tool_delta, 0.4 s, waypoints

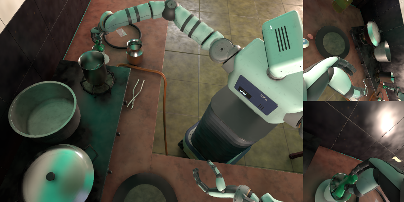R -259 798 837, -8 100 -6, -75 -2 66, 17, tips 13 23 104, 17 52 105, 3 53 106. L 191 653 147, -46 -3 89, 58 -77 28, 44, tips 12 -11 105, 18 -68 106, 3 -68 105. Camera 934, 4 86 51, 100 -4 0

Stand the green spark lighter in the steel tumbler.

R500500500500500500505t500497500i500503500m500503500 L500500500500500500499t500500500i500500500m500500500
